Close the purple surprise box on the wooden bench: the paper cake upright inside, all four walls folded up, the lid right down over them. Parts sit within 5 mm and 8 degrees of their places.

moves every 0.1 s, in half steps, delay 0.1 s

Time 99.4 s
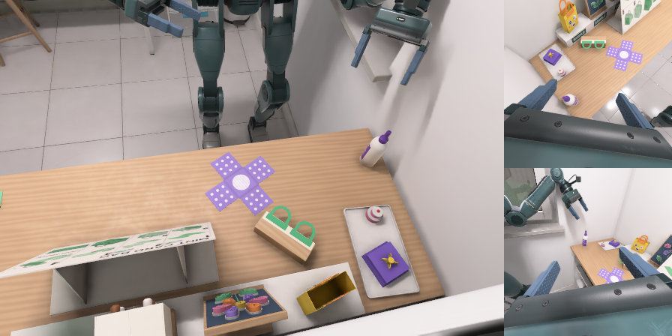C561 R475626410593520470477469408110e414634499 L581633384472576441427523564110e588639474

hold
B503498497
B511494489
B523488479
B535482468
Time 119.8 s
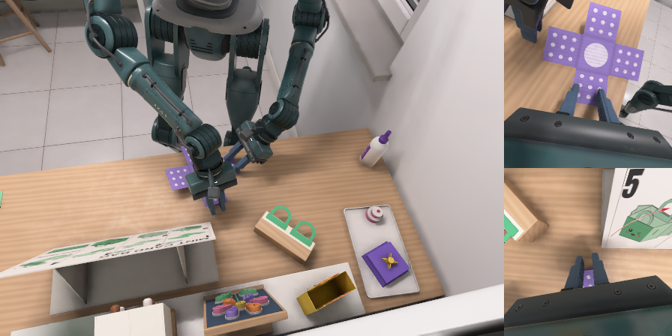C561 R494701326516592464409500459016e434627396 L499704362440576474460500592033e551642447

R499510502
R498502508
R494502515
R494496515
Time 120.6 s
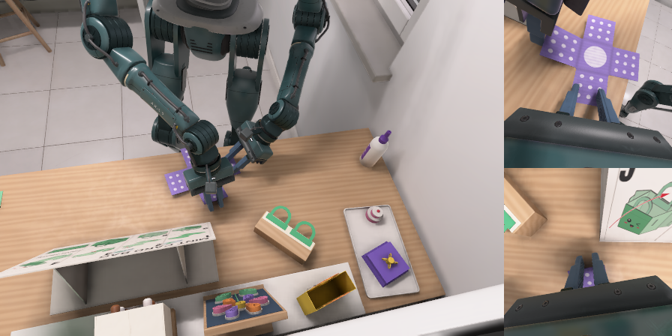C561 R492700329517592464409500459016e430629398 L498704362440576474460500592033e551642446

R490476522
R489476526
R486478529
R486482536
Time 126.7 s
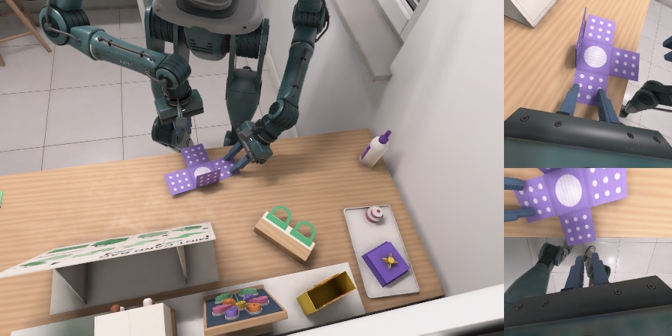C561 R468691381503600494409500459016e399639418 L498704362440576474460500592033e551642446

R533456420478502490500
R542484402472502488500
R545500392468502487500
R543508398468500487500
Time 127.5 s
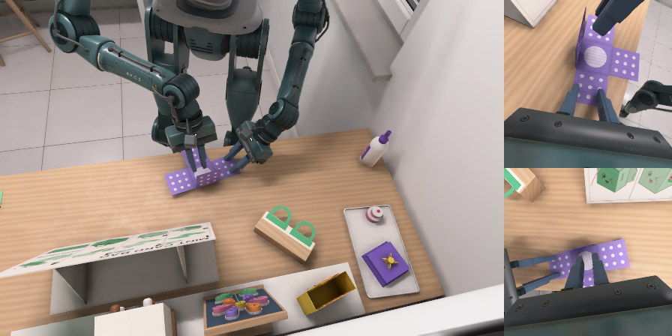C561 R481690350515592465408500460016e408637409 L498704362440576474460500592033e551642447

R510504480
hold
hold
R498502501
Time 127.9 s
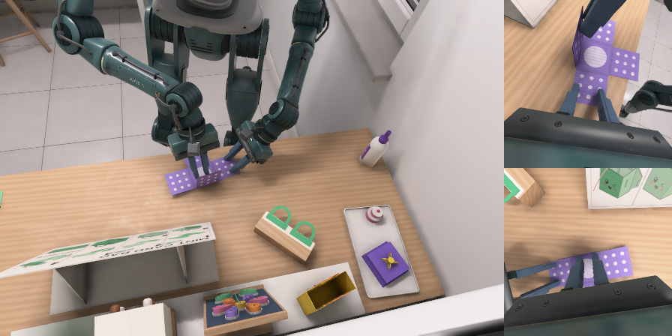C561 R482691347516592464408500460016e411636407 L498704362440576474460500592033e551642446

R492494514
R485484531
R482466543506500502500
R478454548513500506500
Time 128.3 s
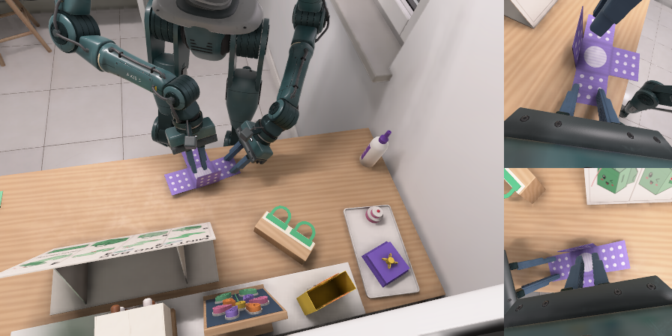C561 R480688352516592464408500460016e408636409 L498704362440576474460500592033e551642446

R472466565520500510500
R464488585528500512500
R458506598532500513500e479510531
R459516596530500512500
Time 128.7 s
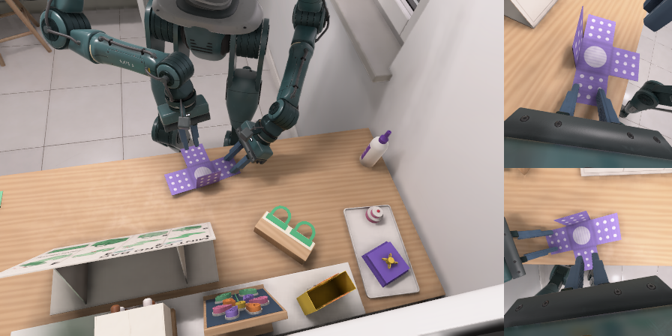C561 R474683367510597479408500460016e402636411 L498704362440576474460500592033e551642446

R466544576524500511500
R477568552519500507500
R489574526
R496558507
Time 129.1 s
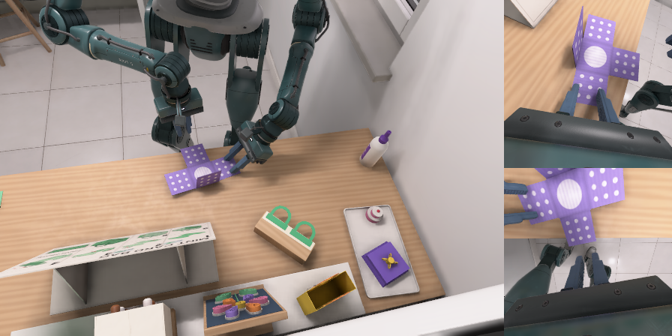C561 R468693381503600494408501460016e399639418 L498704362440576474460500592033e551642446

R498534499
hold
hold
hold
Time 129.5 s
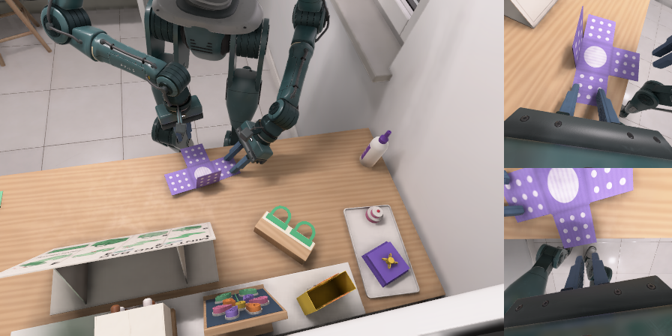C561 R467699381503600494408501460016e399639420 L498704362440576474460500592033e551642446

hold
R501514496
R502528492
R504532493
R504526493
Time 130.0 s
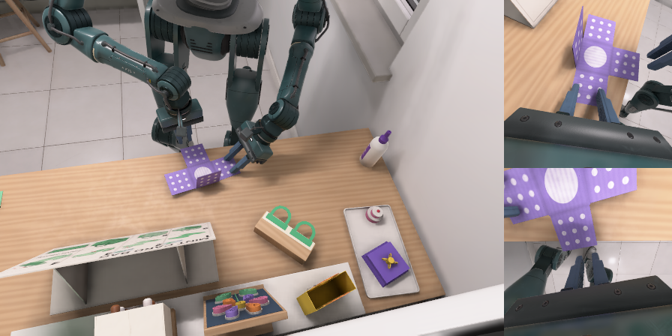C561 R467702381503600494408501460016e400639419 L498704362440576474460500592033e551642446

hold
R501506496
R503502488
R507500481
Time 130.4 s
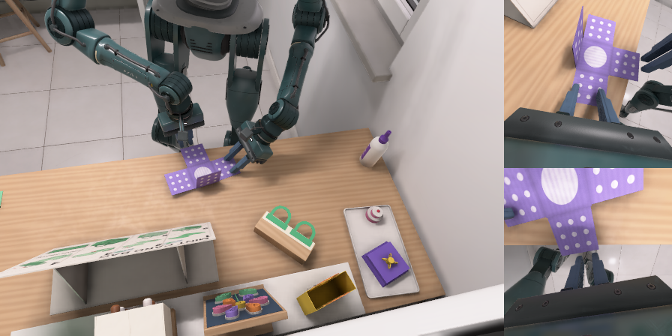C561 R468705380503600494408501460016e401640419 L498704362440576474460500592033e551642446

R507494483498500499500
R505488489494500498500
R506480487489500495500
R509476484487500494500
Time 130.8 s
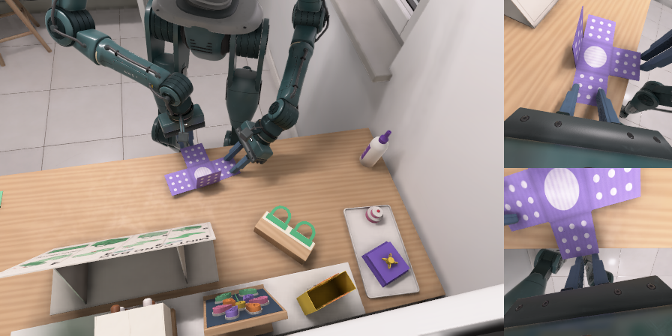C561 R468703378503600493408500460016e402639418 L498704362440575473459500591033e551642447

R510472478485500494500e494502507
R514470471483500493500
R516472465482500491500
R520474458478500490500
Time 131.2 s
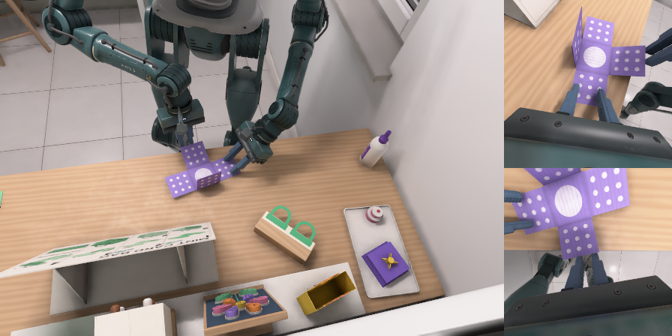C561 R469698375506598484408499460015e400639419 L499704362441575472459501591033e550642447

R526480453478500488500
R529488450478500490500 L498520508
R521496454480500490500
R518498459482500491500
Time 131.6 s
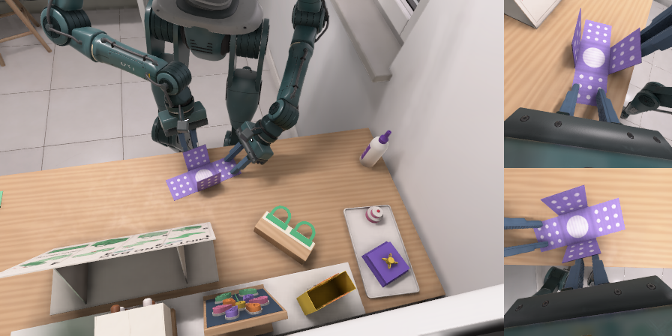C561 R473694367513595472408500460016e400639418 L499704362440575472459501591033e551642447

R515504461487500494500
R517510461491500495500
R518520457490500497500
R519528453489500495500
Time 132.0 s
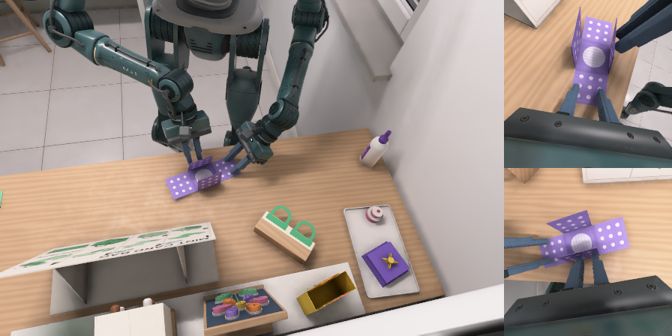C561 R477695358517591462408500460016e402639416 L499704362440575472459501591033e551642447

R517530461491500495500
R512530472493500496500
R506530487496500499500
R501528496
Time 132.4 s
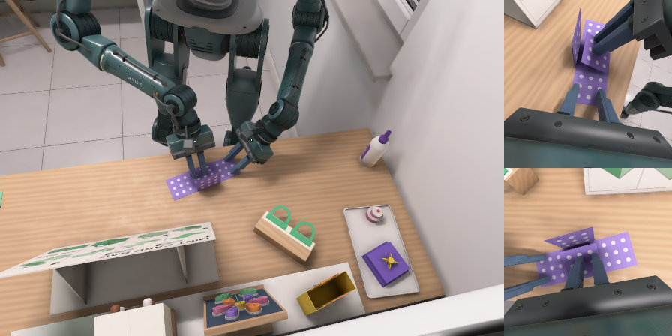C561 R480701351520588456409500460016e406639414 L499704362440575472459501591033e551642447

R500518500
hold
hold
R496502505
R495488511
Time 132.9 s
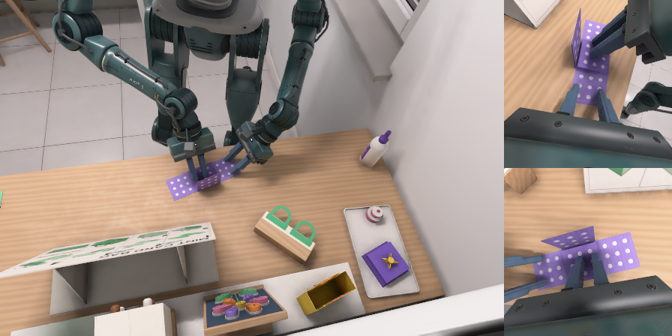C561 R481702351520587456409500460016e407639414 L499704362440575472459501591033e551642446

R489472524507500504500
R484458535511500505500e478500511
R479458544513500506500
R478466550513500506500
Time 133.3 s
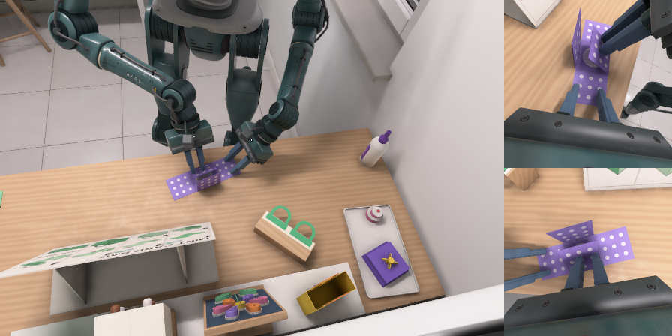C561 R478697356518589459409500460016e404639415 L499704362440575472459501591033e551642447

R480474542
R481482530
R463488506504500501500
R443494482506500502500
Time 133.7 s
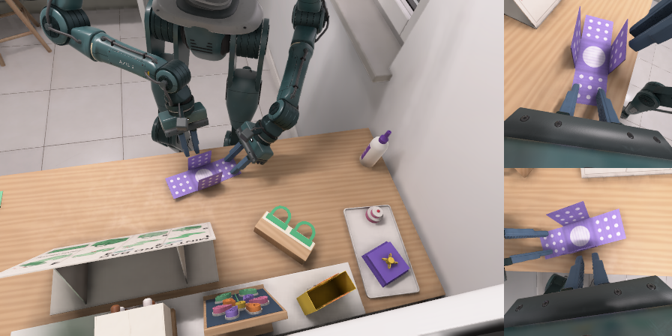C561 R474691364516592464409500460016e399639419 L499704362440575472459501591033e551642447

R425502456506502502500
R421510441506502502500
R433522427506500502500
R452530418
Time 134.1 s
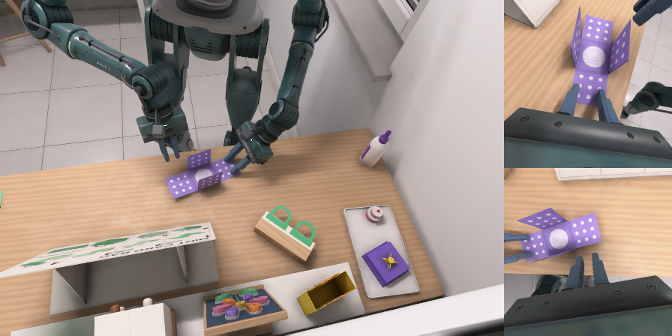C561 R460691358514593467408500460016e390635417 L499704362440575473459501591033e551642447

R471530425
R483524441
R490514468
hold
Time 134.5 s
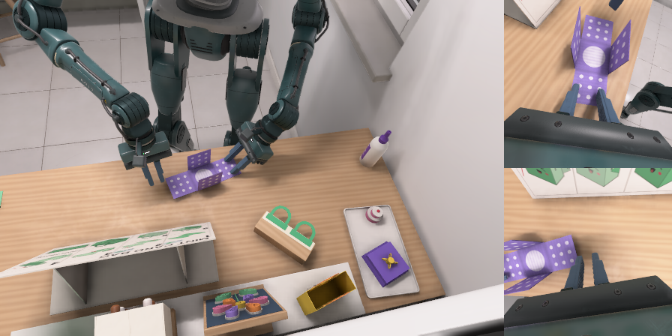C561 R453697343514594469408501460016e391631410 L499704362440575473459501591033e551642447

R501500498
hold
hold
R508516494500498500500
R513530489500494500500
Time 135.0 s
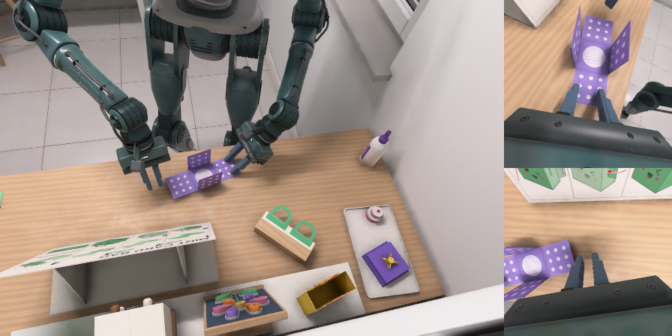C561 R452697341514594469408500460016e391631409 L499704362440575473459501591033e551642447

R516536488500492500500
R513530489500494500500e526508495
R508518492
R505506497
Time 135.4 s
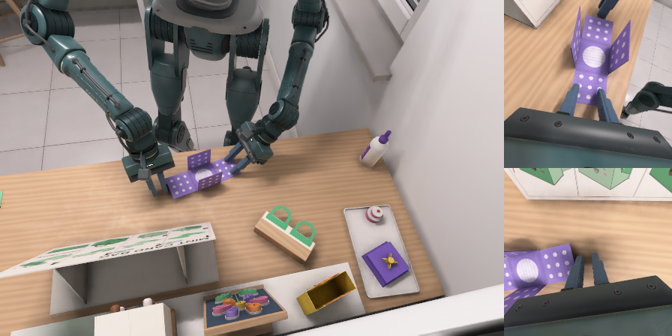C561 R455703339515594469410500456016e396632408 L499704362440575473459501591033e551642447

R508500502
R514500508
R516496509
R511490505502500501500
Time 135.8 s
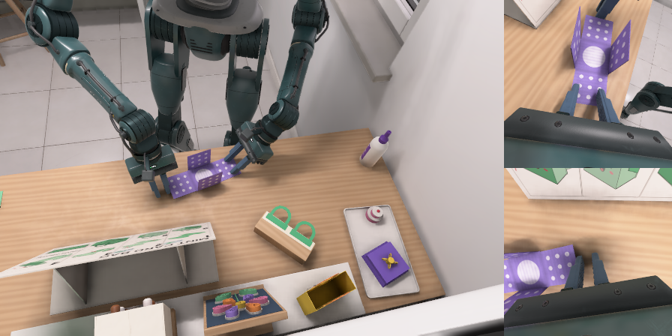C561 R457704339515594469410500456016e397633408 L499704362440575473459501591033e551642446

R515482506
R517478507
R523474508502498499500
R528472510504498499500
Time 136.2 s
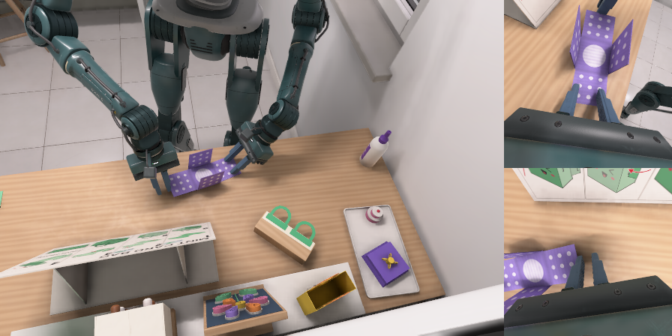C561 R458700340514594469410499456015e397632407 L499704362440575473459501591033e551642447

R537472515
R537474515504500499500
R543480516
R543484516504500501500
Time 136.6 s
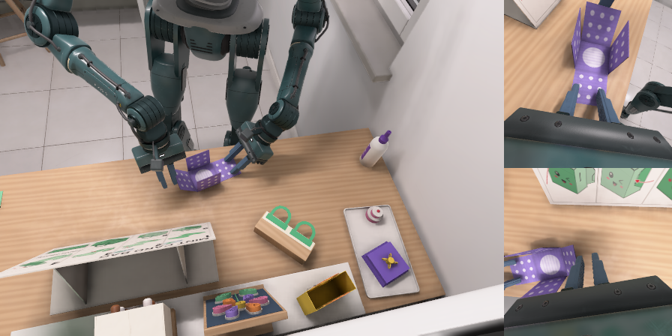C561 R463694342514595471410500456016e398632406 L499704362440575473459501591033e551642446

R541488518503500503500
R541496518505500504500
R539506515509500505500
R536512512513500506500
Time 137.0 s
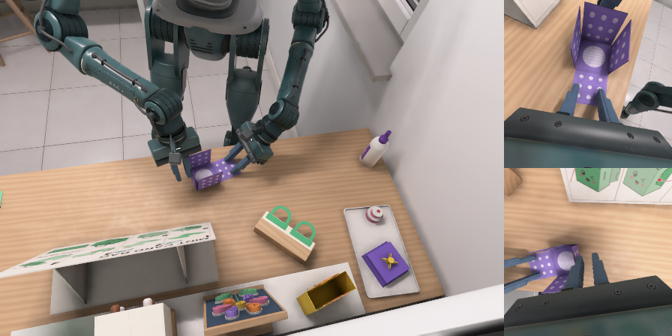C561 R472692346513596474410500456016e404633404 L499704362440575473459501591033e551642447

R535524510517500507500
R533534507520500510500
R526540505518500509500
R518538503513500506500
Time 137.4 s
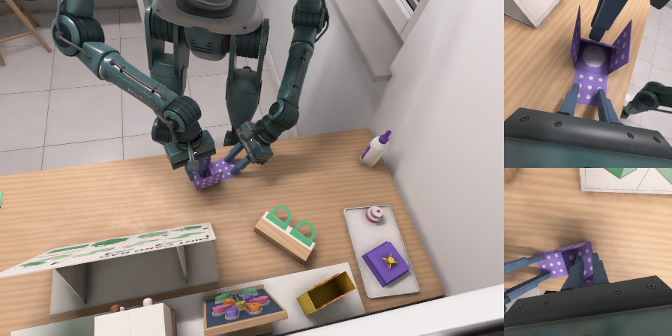C561 R479696349508599485410500456016e415632401 L499704362440575473459501591033e551642446

R510538501
R504532499502500501500
R500520500
hold
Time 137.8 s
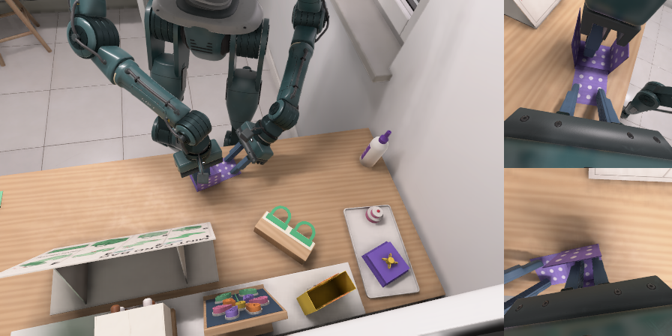C561 R482703349505599491410501456016e422631399 L499704362440575473459501591033e551642446

R498510499
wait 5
R498508499
R494490498
R491470495
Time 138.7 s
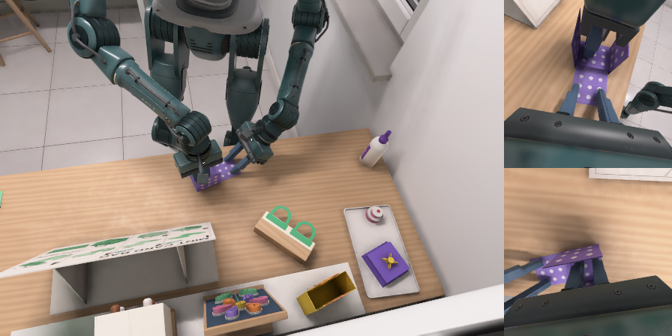C561 R482703349505599491410501455016e422631399 L499704362440575473459501591033e551642446

R479456492488500497500
R471452492480500490500
R461460491477500487500e425512529
R460466489478500488500 L498518508503502497500
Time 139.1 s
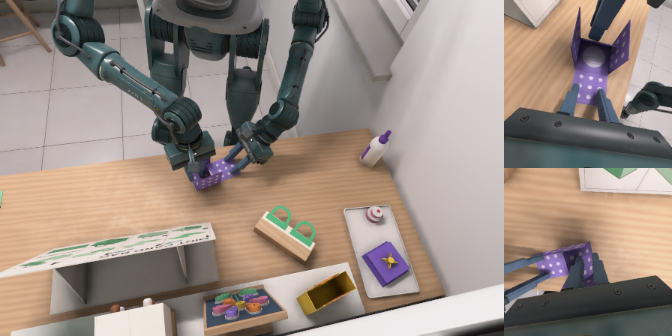C561 R477694348509598482410500455016e413632400 L499704362440575473459501591033e551642447

R463474485485500494500 L499502504503498497500
R468478487492500498500 L498486501503494497483
R476472504491500495500 L501474502504494493500
R486464527486500492500 L505470504506498487500
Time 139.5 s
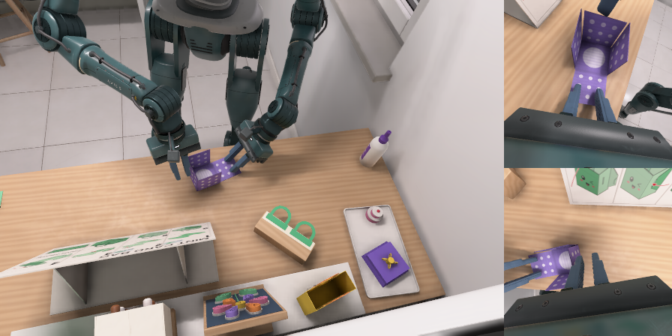C561 R470688345514595473410500455016e402632404 L499702362442577472457500590022e550642447

R508470552486500492500 L512484508510500478500
R530486562489500495500 L516496509514500473500
R541504555494500498500 L520502510514500471500
R537512537 L520504510514500471500
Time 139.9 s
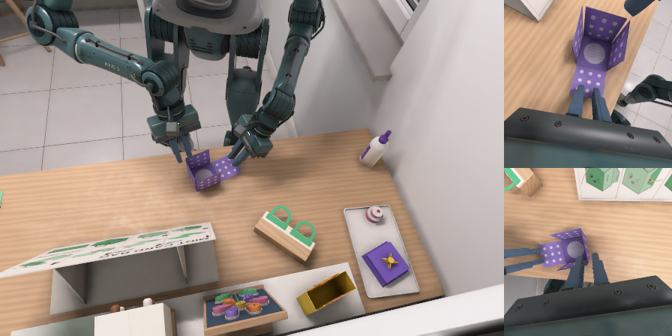C561 R473683356518591464410501455016e396634411 L501699363455587478456500590016e548642447

R522510519 L520504510515500469500
L521504508517500469500
L520502510516500471500
L520502510514500473500
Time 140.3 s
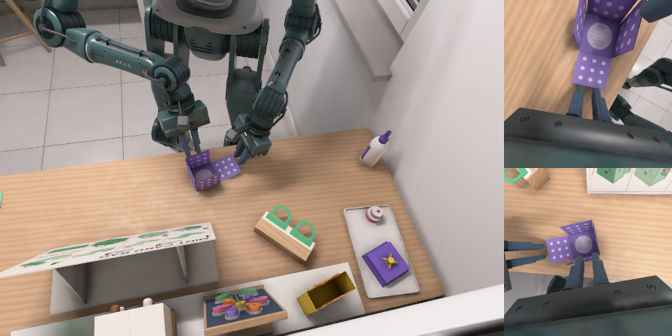C561 R476685360518591464410500456016e399636413 L506700365475596488456500590016e546644443

L516502509511500476500
L513502506509500482500
L507500504505500491500
L502500501501500496500
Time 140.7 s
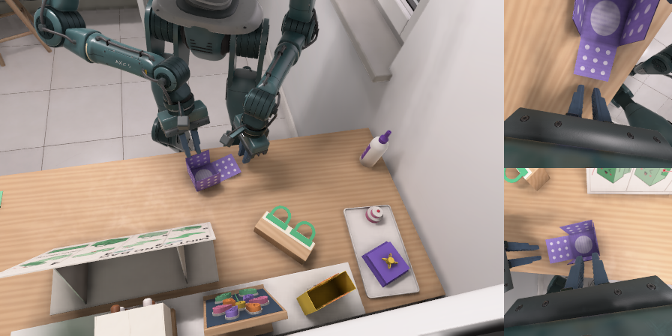C561 R476685360518591464410500455016e399636413 L509700367490599495456500590016e544645439

hold
hold
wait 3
R501500502
hold
